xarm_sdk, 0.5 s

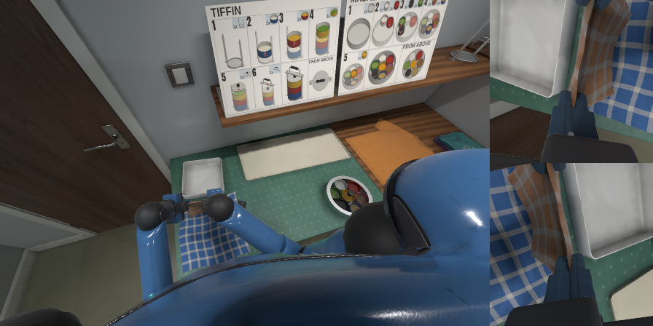R 391 29 154, 50 13 -86, 87 -13 48, 4. L 406 135 154, 44 -21 -87, -87 13 -47, 3. Base. Camera 98 -20 821, 53 -16 -83, -28 -96 0
right.set_servo_cartesian([390.8, 28.6, 154.2, 150.8, -10.4, 87.2])
right.set_gripper_position(35)
left.set_servo_cartesian([406.2, 134.8, 154.0, -151.5, -7.4, -102.6])
left.set_gripper_position(30)
base.move(0.0, 0.0, 0.0)

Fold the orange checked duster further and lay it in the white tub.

right.set_servo_cartesian([405.6, 25.5, 148.9, 150.8, -10.3, 87.2])
right.set_gripper_position(62)
left.set_servo_cartesian([421.5, 133.5, 148.7, -151.5, -7.4, -102.1])
left.set_gripper_position(9)
base.move(0.0, -0.1, 0.0)
